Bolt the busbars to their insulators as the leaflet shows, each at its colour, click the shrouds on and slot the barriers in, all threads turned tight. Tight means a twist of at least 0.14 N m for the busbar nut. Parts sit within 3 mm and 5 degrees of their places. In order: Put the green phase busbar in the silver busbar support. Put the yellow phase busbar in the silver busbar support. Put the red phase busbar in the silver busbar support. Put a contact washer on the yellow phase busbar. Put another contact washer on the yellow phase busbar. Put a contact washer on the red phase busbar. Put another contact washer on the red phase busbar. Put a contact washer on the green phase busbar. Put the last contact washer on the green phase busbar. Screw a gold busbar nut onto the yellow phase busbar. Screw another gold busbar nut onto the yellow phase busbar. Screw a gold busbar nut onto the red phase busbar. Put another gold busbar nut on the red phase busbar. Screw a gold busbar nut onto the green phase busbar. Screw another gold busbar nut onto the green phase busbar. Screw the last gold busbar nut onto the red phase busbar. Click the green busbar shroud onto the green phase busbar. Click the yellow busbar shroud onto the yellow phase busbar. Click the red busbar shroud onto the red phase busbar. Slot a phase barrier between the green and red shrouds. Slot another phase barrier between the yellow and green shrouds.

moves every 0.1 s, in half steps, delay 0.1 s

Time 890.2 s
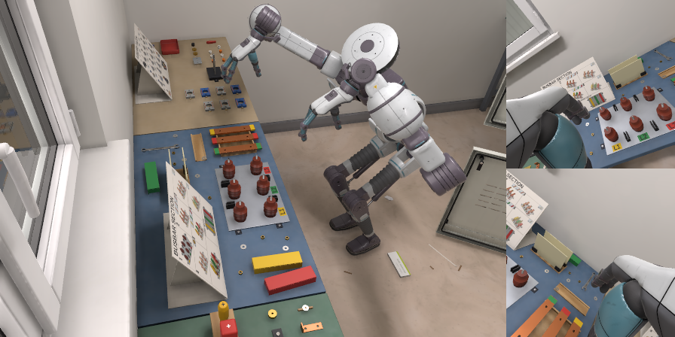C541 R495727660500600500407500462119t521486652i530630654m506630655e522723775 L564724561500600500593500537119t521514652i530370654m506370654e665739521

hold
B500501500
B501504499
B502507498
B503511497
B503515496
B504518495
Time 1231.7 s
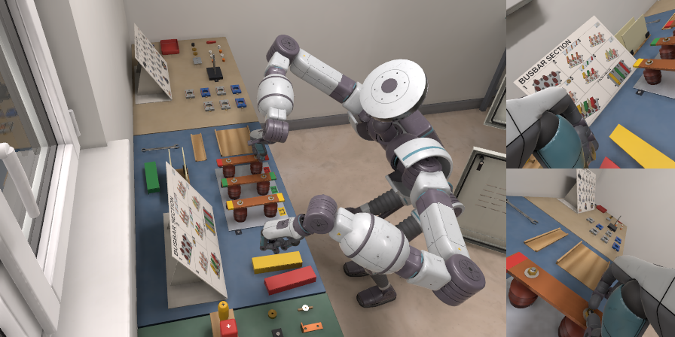C541 R512789602498600505469495595001t521542634i527571636m509556578e537710681 L524772465500600500598500478000t530445600i526441654m508445593e651759430

Rt502496499i499506499m500499507
Rt502499499i499503499m500499510
Rm500499509
R498496499t501502500m500500507
R498488499
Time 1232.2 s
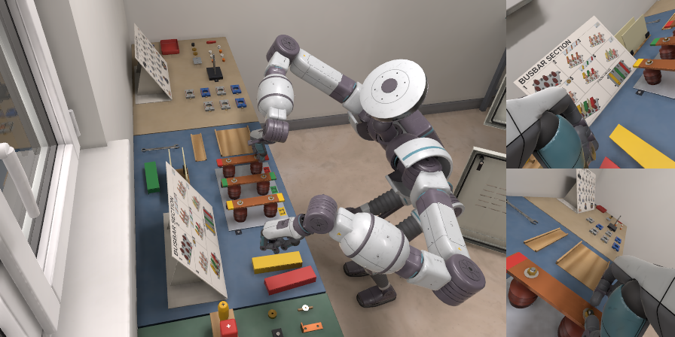C541 R512789602498600505469495595006t523539633i526577635m509554589e537710681 L524772465500600500598500478000t530445600i526441654m508445593e651759430

R498472499500502500500
R498458499m500500501
R500452500
R500456500e514476503
R500472500e512480499
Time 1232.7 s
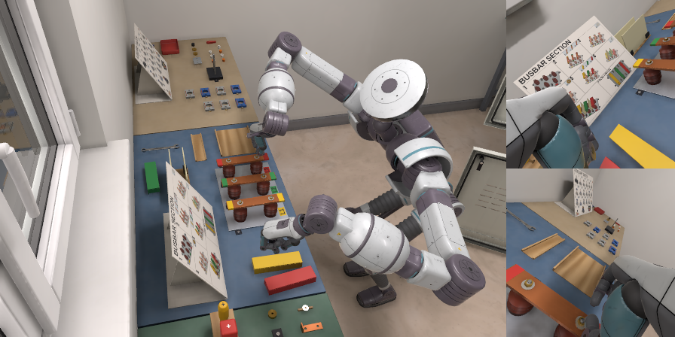C541 R511779601498600504470495595005t524540633i526577635m509554592e539707682 L524772465500600500598500478000t530445600i526441654m508445593e651759430

hold
hold
hold
hold
Rt500498503i499502504
Rt501487513i497515514
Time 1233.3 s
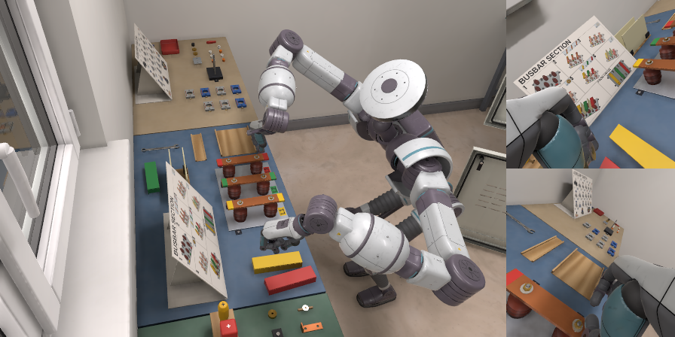C541 R511777601498600505470495595005t524540633i526577635m509554592e540705682 L524772465500600500598500478000t530445600i526441654m508445593e651759430

Rt501468520i496535519
Rt501456515i497540512
Rt498466506i499530502
Rt497480498i500517497
Rt497491498
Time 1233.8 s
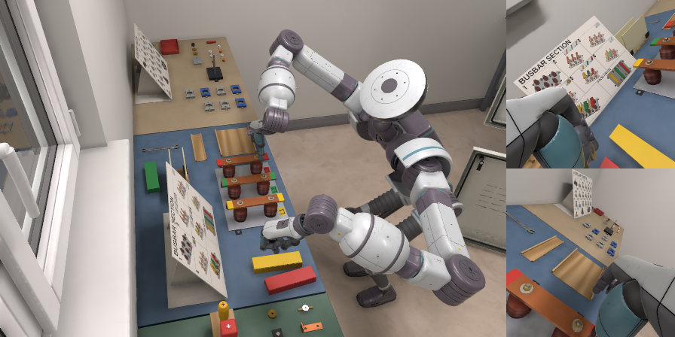C541 R511777601498600505470495595072t524495654i521622655m509554592e540705682 L524772465500600500598500478000t530445600i526441654m508445593e651759430

Ri500503499
hold
hold
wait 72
R479494498500494500500t500508501i500490502
R454490494500486500500t500511501i500486502
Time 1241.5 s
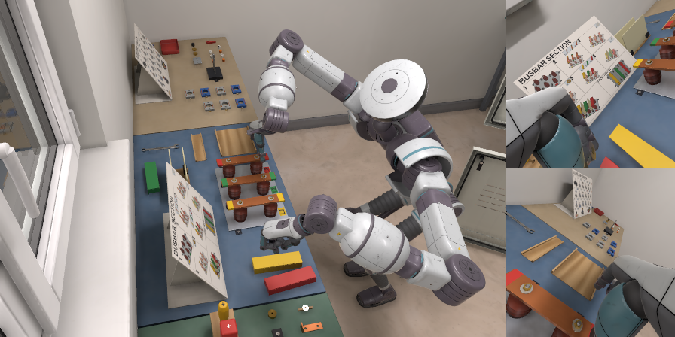C541 R511777601498600505470495595085t521487652i522629653m509554592e540705682 L524772465500600500598500478000t530445600i526441654m508445593e651759430

R427484489501476498500t500512501i500486501
R407480484498468499500t500511500i500489500e496504498
R395478482498464499500t500511500i500490500e497502496
R392478483499462502500t500511500i500490500e496506495
R391482484499460502500t500511500i500490500e493512496
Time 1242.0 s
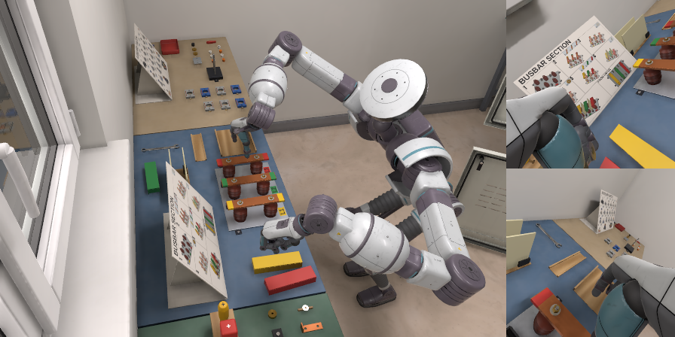C541 R491773598500600504449496586056t522504653i522609655m509554592e539706681 L524772465500600500598500478000t530445600i526441654m508445593e651759430

R389486483499460502500t500511500i500495500e491514495
R388492483498462504500t500508500i500495500e488520494
R388496483498462504500t500503500i500496500e487522491
R388498481496460503500t500498500i500499500e484524487
R388500481497460501500t500506499i500493499m500500499e483528485
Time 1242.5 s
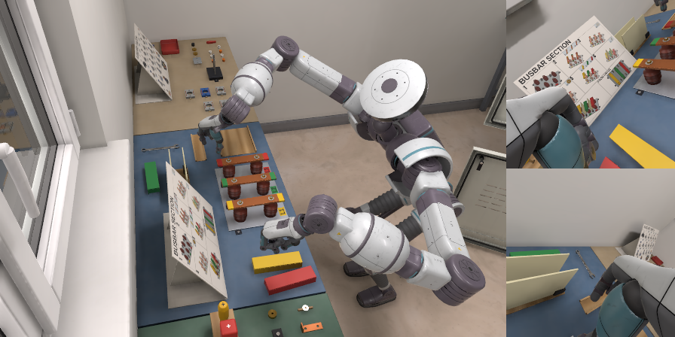C541 R461769593499600504422497562037t522518653i522598655m509554592e536711678 L524772465500600500598500478000t530445600i526441654m508445593e651760430

R389500483498462504500t500501500i500499500m500500501e481532481
R389502483498462504500t500503500i500497500m500500501e480532474
R388500483496462503500t500499500i500502500e479534467
R388500481496462503500e477538457
R388502481498460504500i500502500
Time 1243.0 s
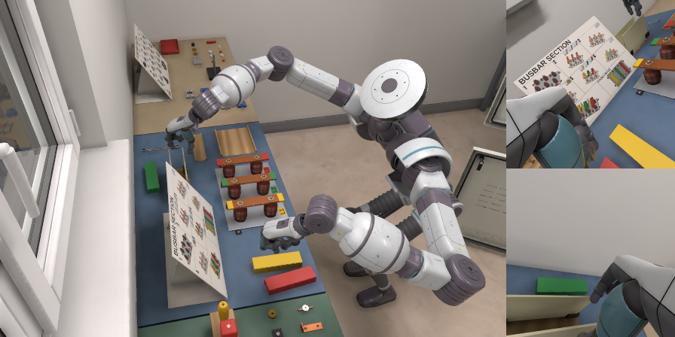C541 R431770588500600502405500531033t521520653i522594654m509554593e530719669 L524772465500600500598500478000t530445600i526441654m508445593e651759430

R388506481498460504500
R398532484499462502500
R415560486499462502500
R446586490498462504500e482564477
R474596498496466503500e487558516
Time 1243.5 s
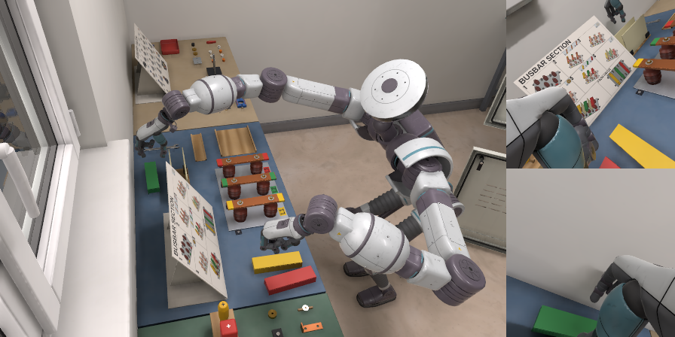C541 R404776584501600502400501495035t522520653i522596654m509554593e524735650 L524772465500600500598500478000t530445600i526441654m508445593e651759430

R492578503496474503500e488546528
R497556501499484502500e494534520
R501528498499492502500e495518513
R502514496e498506508
hold
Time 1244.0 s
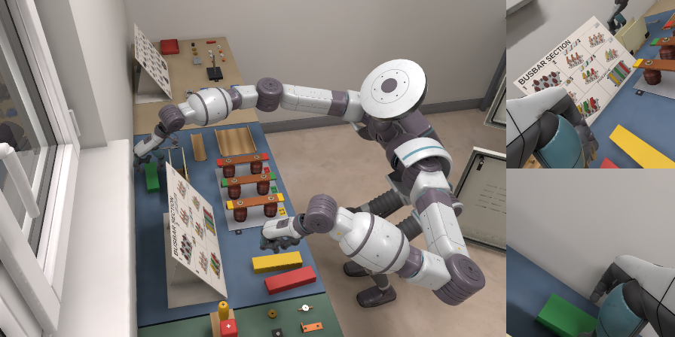C541 R401794583500600501403500475035t522520653i522596654m509554593e522746653 L524772465500600500598500478000t530445600i526441654m508445593e651759430

R500500500
hold
R500500500500498500500
hold
hold
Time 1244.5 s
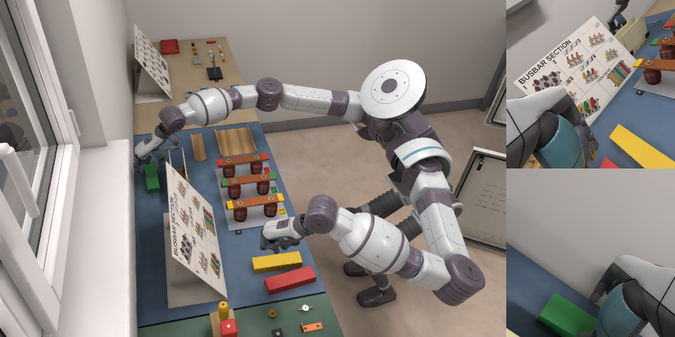C541 R401795583500600501404500473035t522520653i522596654m509554593e522746654 L524772465500600500598500478000t530445600i526441654m508445593e651760430

R497512505
R495526513
R496542516
R497550514
R498542508
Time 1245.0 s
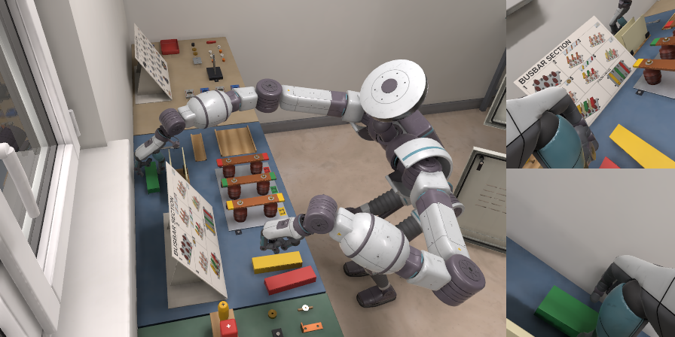C541 R400801586500600501404500474035t522520653i522596654m509554593e521749656 L524772465500600500598500478000t530445600i526441654m508445593e651760430

R500524500
R501512498
hold
hold
hold
Rt500503500i500497500
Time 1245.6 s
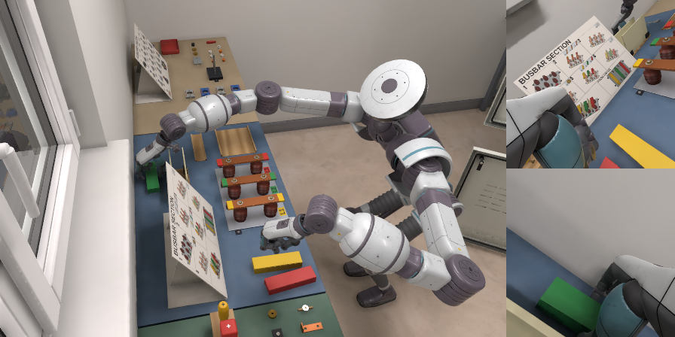C541 R400806586500600500404500474035t522520653i522596654m509554593e521752657 L524772465500600500598500478000t530445600i526441654m508445593e651760430

Rt500505500i500496500
Ri500496500
Rt500504500i500496500
Rt500503500i501496500
Rt500503500i501496500
Rt500504500i500496500m500500499
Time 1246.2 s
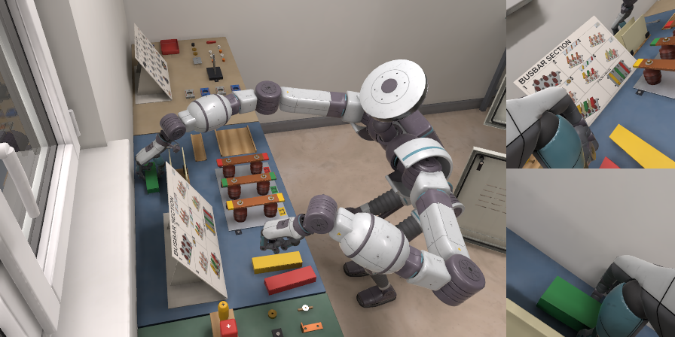C541 R400806586500600500404500474027t522525653i522591654m509554593e521752657 L524772465500600500598500478000t530445600i526441654m508445593e651760430

Rt501515497i501485497m500500497
Rt502526494i503475494m500499496
Rt502528493i504473493m500500496
R500498500t502529492i504471492m500500496
R500494500m500500496
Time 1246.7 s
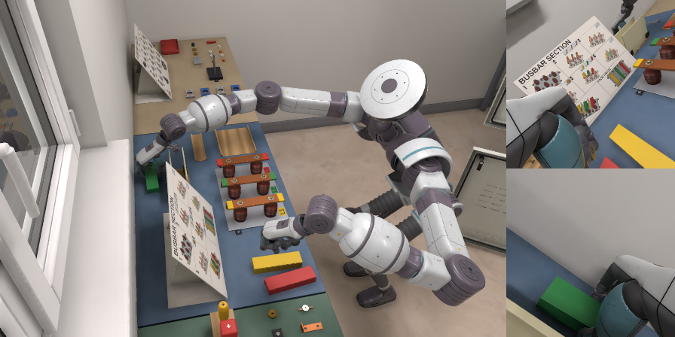C541 R400806586500600500404500474024t521527653i522589654m509554588e521752657 L524772465500600500598500478000t530445600i526441654m508445593e651760430

R500486500m500500496
R500478500m500500496
R500464500500494500500
R500448500500488500500m500500496e502474492
R500426500500480500500
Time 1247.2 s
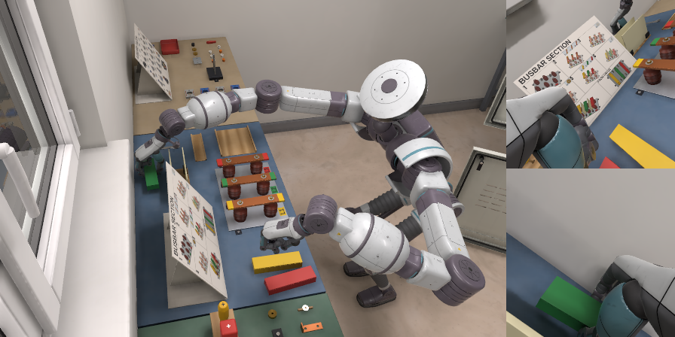C541 R400800586500600500404500471024t521527653i522589654m509554582e521750657 L524772465500600500598500478000t530445600i526441654m508445593e651760430

R500402500500472500500
R510396498500468500500t503529492m500502498
R527398496500466500500
R552418491501464498500e509464534
R580446485499464497500e511472575
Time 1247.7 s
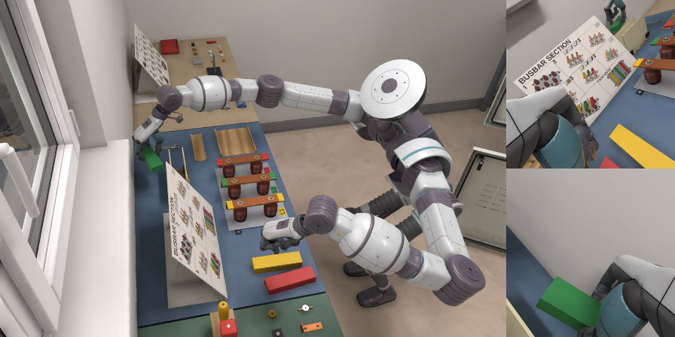C541 R404774585499600500416499445025t521527653i522589654m509556578e523742654 L524772464500600500598500478000t530445600i526441654m508445593e651759430

R599474483499466497500
R607492481499466497500
R608502479499466497500
R609504477499464497500e513508572
R610502478499464497500e514506561
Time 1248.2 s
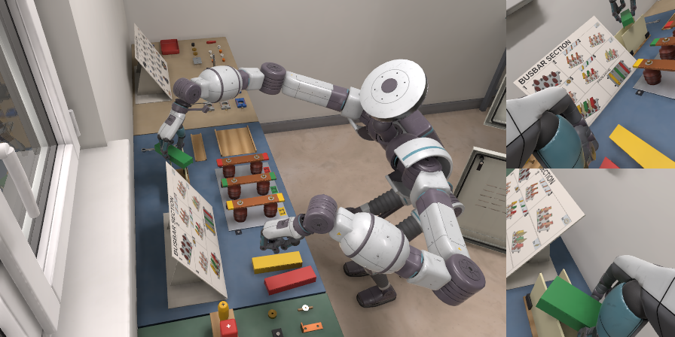C541 R431769580498600501439500421025t521527653i522589654m509556578e525739676 L524772465500600500598500478000t530445600i526441654m508445593e651759430

R610500478499466497500e512508551
R609502480500466496500e510512541
R609504480500464496500e509514536
R610504478500464496500e509514531
R609504477500464496500e506512523
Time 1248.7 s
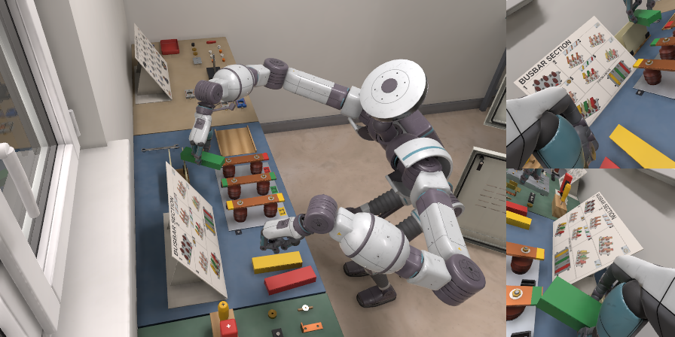C541 R460769575498600500468500405025t521527653i522589654m509556578e529741690 L524772465500600500598500478000t530445600i526441654m508445593e651759430

R609502477500464496500e503510515
R610504478500466496500e503512515
R610504478499466497500e502510510
R610508478499466497500e501510507
R595524481499466497500
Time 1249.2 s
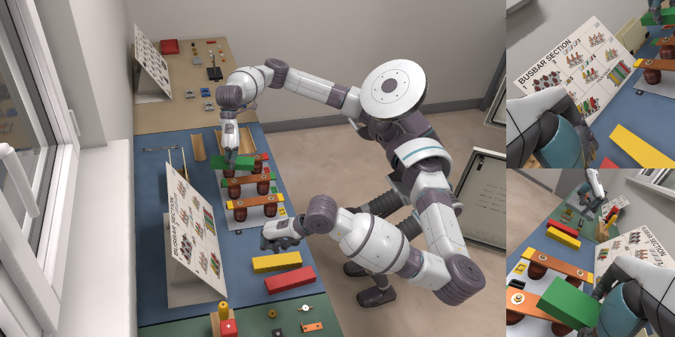C541 R489769569498600500500500400025t521527653i522589654m509556578e530743695 L524772465500600500598500478000t530445600i526441654m508445593e651759430

R567554487502468496500
R535564493502476496500
R513554496
R504534500499496497500
R504514502
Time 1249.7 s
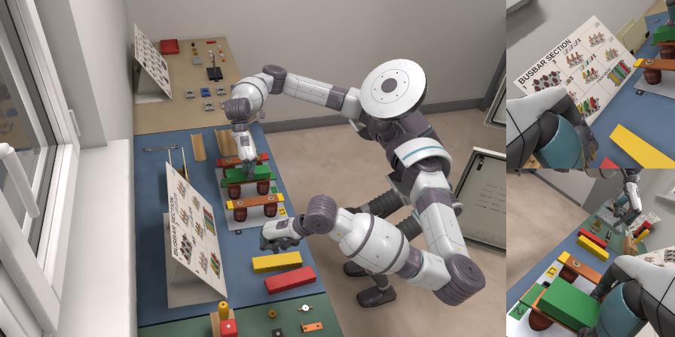C541 R502781566499600500521500402025t521527653i522589654m509556578e529751695 L524772465500600500598500478000t530445600i526441654m508445593e651759430

R502506501
Re500494500
hold
hold
hold
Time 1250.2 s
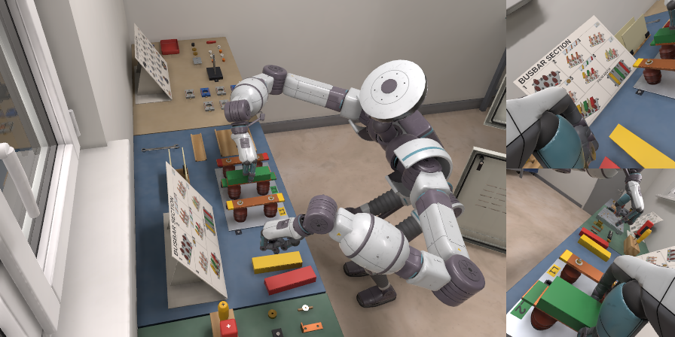C541 R502783567500600500521500402025t521527653i522589654m509556578e529752696 L524772465500600500598500478000t530445600i526441654m508445593e651760430

hold
hold
R502502501
R504504502498502499500
R504506502
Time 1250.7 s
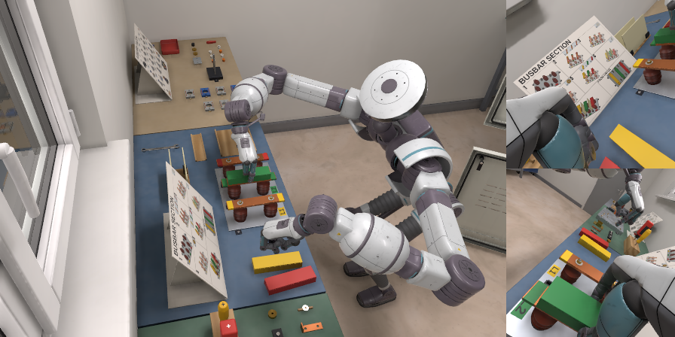C541 R502783567500600499521499402025t521527653i522589654m509556578e529752696 L524772465500600500598500478000t530445600i526441654m508445593e651760430

R502508501498500499500
R500510500t504529492
R500510500
R500506500
R500502500
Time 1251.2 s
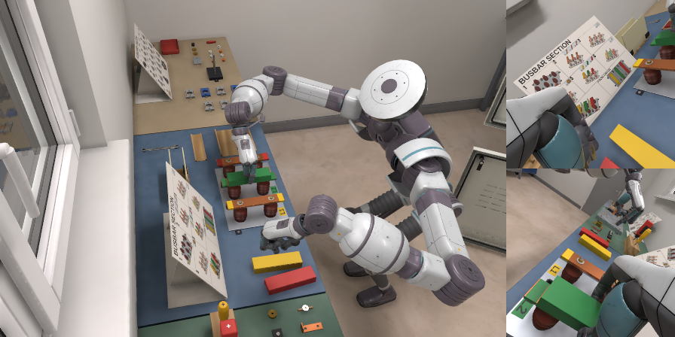C541 R503785567500600498521498402025t522527653i522589654m509556578e529754697 L524772465500600500598500478000t530445600i526441654m508445593e651760430

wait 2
R500508500
R500514500
R500520500
R500526500500500500500
Rt502528493
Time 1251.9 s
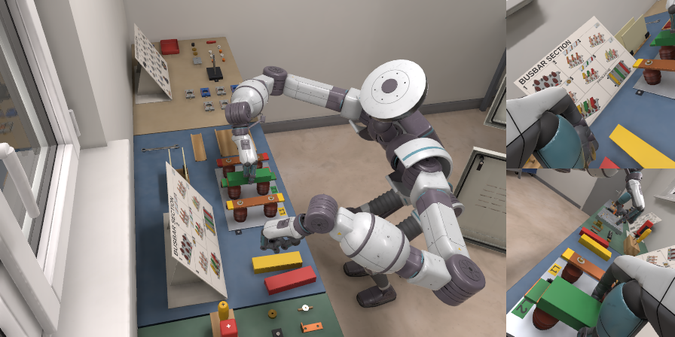C541 R503785567500600498521498402024t522527653i522589654m509556578e529754697 L525772465500600500598500478000t530445600i526441654m508445593e651760430

hold
R498524499
hold
hold
R498516499
R498508499
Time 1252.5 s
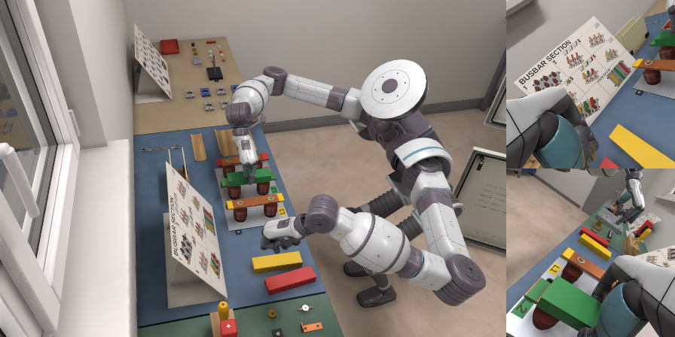C541 R503785567499600498521498402024t521527653i522589654m509556578e529755697 L525772465500600500598500478000t530445600i526441654m508445593e651760430

R500502500
R500496500e502492501
R500496500
R500496500
hold
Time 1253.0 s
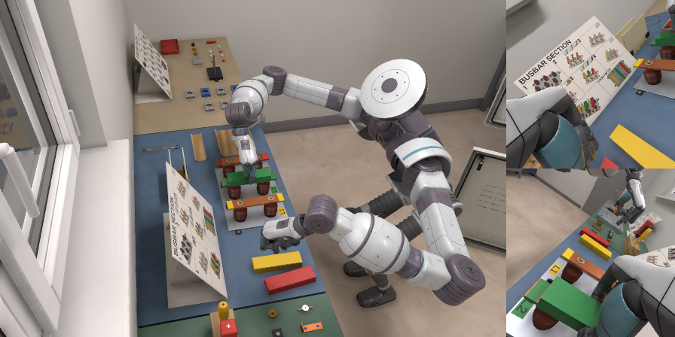C541 R503785567500600498521498402025t521527653i522589654m509556578e529753697 L524772465500600500598500478000t530445600i526441654m508445593e651759430

hold
Rt501522495i503478495
Rt500508499i501492499
Rt500499500i500501500
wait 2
Rt500499500i500500499
Rt500498500i500502500
Rt500493500i499507500m500499504
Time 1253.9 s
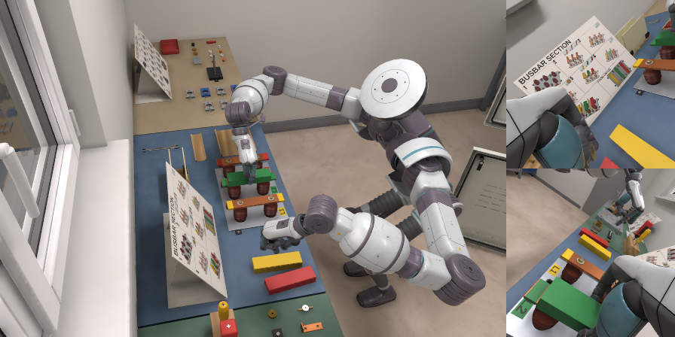C541 R503785567500600498521498402029t521525653i522591654m509556578e529753697 L524772465500600500598500478000t530445600i526441654m508445593e651759430

Rt500491500i499510500m500498508
Rt500493500i500506500m500498509
Rt500497500m500500508
Rm500501506
R500500500 L501500498
